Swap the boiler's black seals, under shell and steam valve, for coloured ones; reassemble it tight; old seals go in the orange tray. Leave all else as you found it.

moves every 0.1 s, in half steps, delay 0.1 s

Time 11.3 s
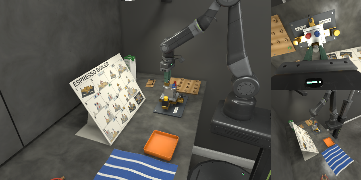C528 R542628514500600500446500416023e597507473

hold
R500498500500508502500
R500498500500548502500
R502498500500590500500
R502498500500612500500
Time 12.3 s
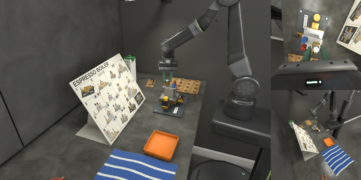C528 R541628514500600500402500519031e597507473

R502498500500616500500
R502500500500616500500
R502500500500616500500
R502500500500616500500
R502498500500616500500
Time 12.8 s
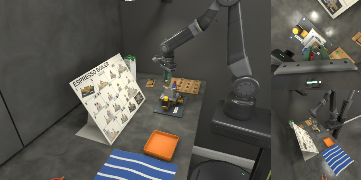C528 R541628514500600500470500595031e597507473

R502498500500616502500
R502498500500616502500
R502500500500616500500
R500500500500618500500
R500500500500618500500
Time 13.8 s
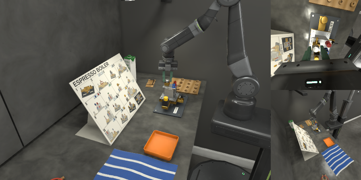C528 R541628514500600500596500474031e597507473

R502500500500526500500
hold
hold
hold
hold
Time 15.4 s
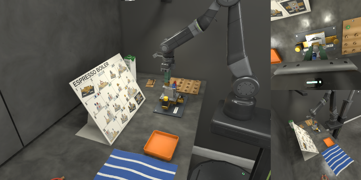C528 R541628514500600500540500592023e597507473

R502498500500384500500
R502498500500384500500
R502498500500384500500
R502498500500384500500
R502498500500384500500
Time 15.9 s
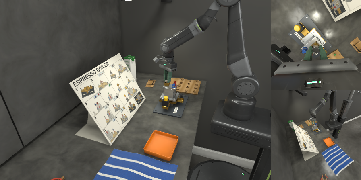C528 R541628514500600500439500579023e597507473

R502498500500384500500
R502498500500384500500
R502498500500382500500
R502498500500382500500
R502498500500384500500
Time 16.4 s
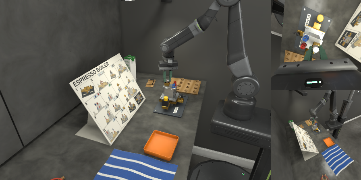C528 R541628514500600500401500484023e597507473

R502498500500384500500
R502498500500392500510
R502498500500432500508
R502498500500474500500
hold
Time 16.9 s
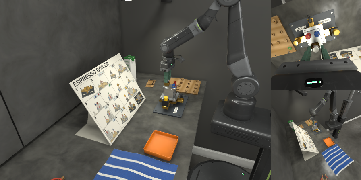C528 R542628514500600500445500416033e597507473

R500500500500508500500
R500500500500548500500
R502500500500590500500
R502498500500612500500
R502498500500616500500
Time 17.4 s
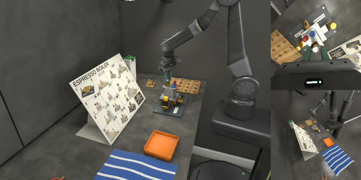C528 R541628514500600500415500447031e597507473

R502498500500616500500
R502500500500616500500
R501500498500618500500
R501500498500618500500
R502498500500616500500
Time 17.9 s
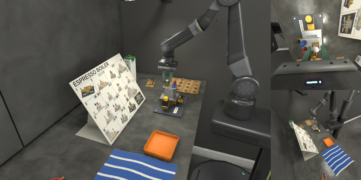C528 R541628514500600500413500550031e597507473

R502498500500616500500
R500498500500616500500
R500500500500616500500
R502500500500616500500
R502500500500616500500
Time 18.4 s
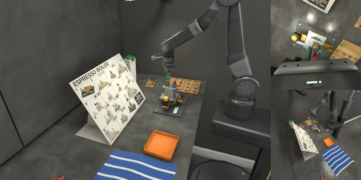C528 R541628514500600500502500600031e597507473

R502498500500616500500
R502498500500616500500
R502498500500616500500
R501500498500616500500
R501500498500616502500
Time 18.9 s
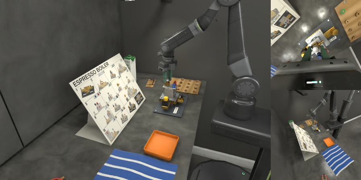C528 R542628514500600500588500547031e597507473

R502500500500616502500
R502498500500616500500
R500498500500610500469
R500500500500570500500
R502500500
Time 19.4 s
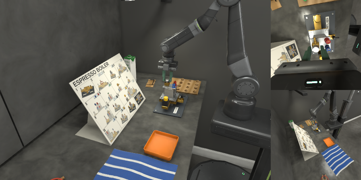C528 R541628514500600500586500449031e597507473

hold
hold
hold
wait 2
R502498500500454500500
R502498500500406500500
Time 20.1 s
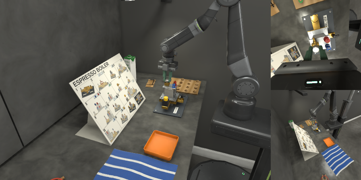C528 R542628514500600500584500446023e597507473

R502498500500384500500
R502498500500384500500
R502498500500384500500
R502498500500384500500
R502498500500384500500
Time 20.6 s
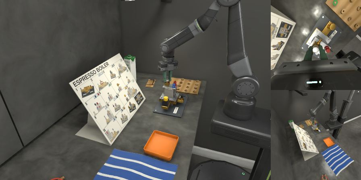C528 R541628514500600500592500539023e597507473

R502498500500384500500
R502498500500384500500
R502498500500384500500
R502498500500382500500
R502498500500382500500
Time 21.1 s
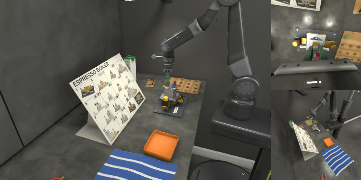C528 R541628514500600500499500600023e597507473

R502498500500384500500
R502498500500384500500
R502498500502384500500
R502498500502384500500
R502498500500384500500
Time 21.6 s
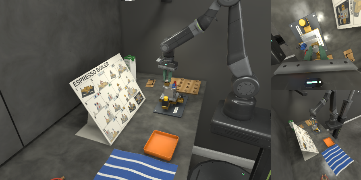C528 R541628514500600500417500556023e597507473

R502498500500384500500
R502498500500384500500
R502498500500382500500
R502498500502382500500
R502498500502392500510
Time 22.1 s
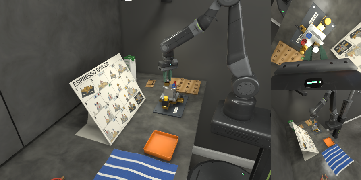C528 R541628514500600500411500454023e597507473

R502498500500432500508
R502498500500474500500
hold
R502500500500508500500
R500500500500548500500
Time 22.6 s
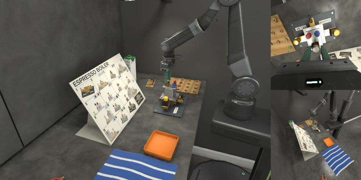C528 R542628514500600500446500416031e597507473

R500498500500590500500
R502498500500612500500
R502500500500616500500
R502500500500616500500
R501498498500616500500
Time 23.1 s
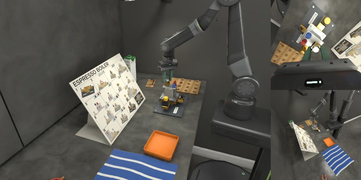C528 R542628514500600500403500477031e597507473

R501498498500618500500
R502500500500618500500
R502500500500616500500
R502498500500616500500
R500498500500616500500
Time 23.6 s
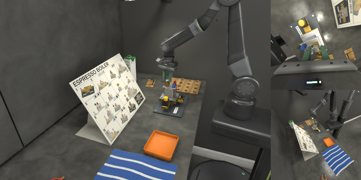C528 R542628514500600500433500574031e597507473

R500500500500616500500
R502500500500616500500
R502498500500616500500
R502498500500616500500
R502500500500616502500
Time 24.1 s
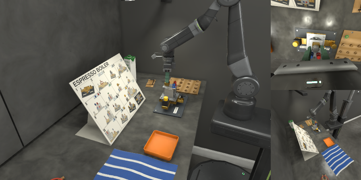C528 R541628514500600500533500594031e597507473

R502500500500616502500
R501498498500616500500
R500498498498616500500
R502500500500616500500
R502500500500618500500
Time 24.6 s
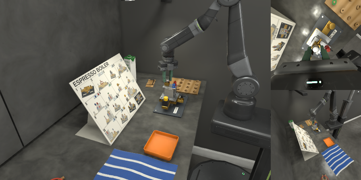C528 R541628514500600500599500517031e597507473

R502500500500610500469
R502498500500568502500
R502498500500524502500
R502498500500504500500
hold
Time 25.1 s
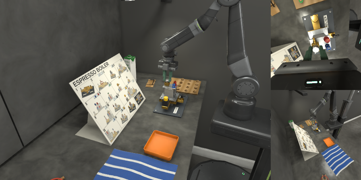C528 R542628514500600500584500446024e597507473

hold
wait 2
R502500500500450500500
R502498500500402500500
R502498500500382500500
R502498500500382500500
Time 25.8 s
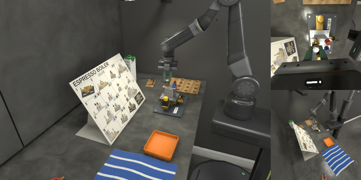C528 R541628514500600500597500478023e597507473

R502498500500382500500
R502498500500380500500
R502498500500380500500
R502498500502380500500
R502500500502380500500
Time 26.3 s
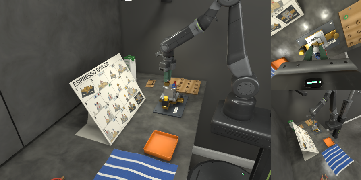C528 R541628514500600500565500576023e597507473

R502500500500380500500
R502500500500380500500
R502500500502380500500
R502500500502382500500
R502500500500382500500
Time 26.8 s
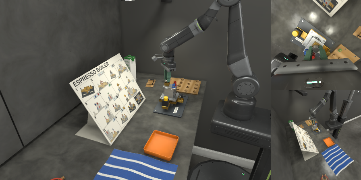C528 R541628514500600500461500592023e597507473

R502500500500380500500
R502500500502380500500
R502500500502380500500
R502500500500380500500
R502500500500380500500
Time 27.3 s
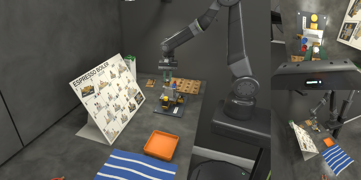C528 R541628514500600500400500496023e597507473

R502500500500388500500
R500500500500430500500
R500500500500474500500
hold
hold
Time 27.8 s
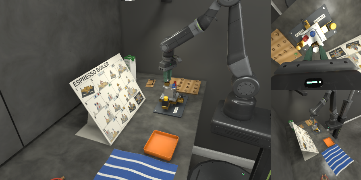C528 R541628514500600500422500437023e597507473

R503474503500506500500
R507456515500516500500
R516468543500542502500
R525500572500570500500
R529532592500588500500
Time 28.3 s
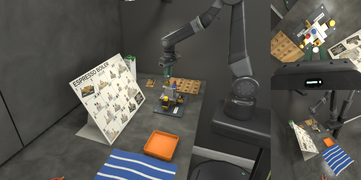C528 R544622520499600500411499455023e600507475

R531554600502596500500
R534564603502602500500
R535568605502604500500
R535570607502604500500
R535568607502604500500
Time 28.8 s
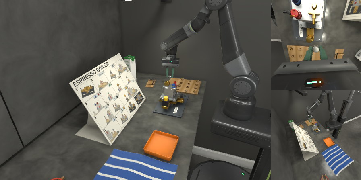C528 R551635544500600500406500534023e592513490

R535568607502604500500
R534570601502600500500
R529578588502586501500
R522582569502568501500
R513568538502540500500
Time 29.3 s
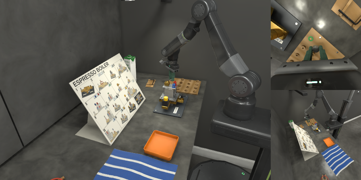C528 R560655571500600500469500595023e585527514

R505546511
R500522498
R501506496500500502500
hold
hold
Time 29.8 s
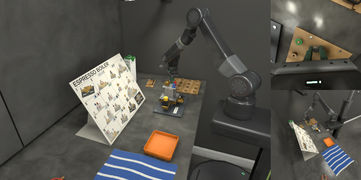C528 R562665576500600500486500599023e583535522

R500500498500500500513
hold
hold
hold
hold
hold
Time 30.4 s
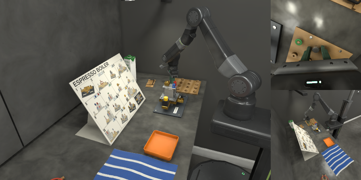C528 R562666576499600500487500599036e583535522

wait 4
R501498496
hold
hold
R500498498
hold
R500494498
R499466494500502500500
R496438484500512500503
